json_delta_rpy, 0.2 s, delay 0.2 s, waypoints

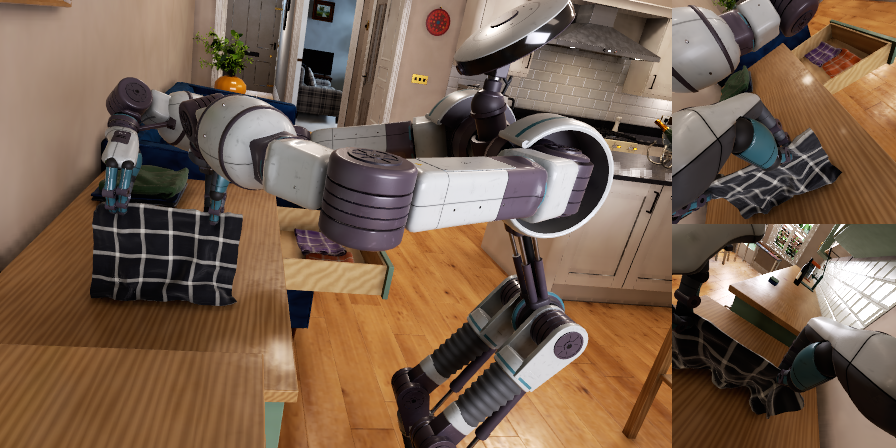R 897 -28 1023, 1 16 -99, 1 99 16, 0, tips 21 50 154, 25 69 154, 5 62 155. L 702 -26 1020, -1 10 -100, -1 100 10, 0, tips 22 -47 153, 31 -64 155, 7 -61 154. Base. Camera 659 1044 1436, -20 -91 -35, -98 16 15

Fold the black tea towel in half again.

{"right": {"position": {"x": 5.1, "y": -31.2, "z": -30.0}, "rotation": {"roll": 2.5, "pitch": -0.3, "yaw": -0.1}, "thumb": {"thumb_x": 5.1, "thumb_y": 37.4, "thumb_z": -18.3}, "index": {"index_x": 3.3, "index_y": -21.8, "index_z": -9.5}, "middle": {"middle_x": 1.4, "middle_y": -13.7, "middle_z": -7.4}}, "left": {"position": {"x": 5.1, "y": -31.2, "z": -20.0}, "rotation": {"roll": 0.1, "pitch": -0.2, "yaw": 0.0}, "grip": 0.01, "thumb": {"thumb_x": 4.6, "thumb_y": -38.2, "thumb_z": -18.2}, "index": {"index_x": -3.1, "index_y": 26.3, "index_z": -12.9}, "middle": {"middle_x": 0.0, "middle_y": 11.6, "middle_z": -6.9}}}
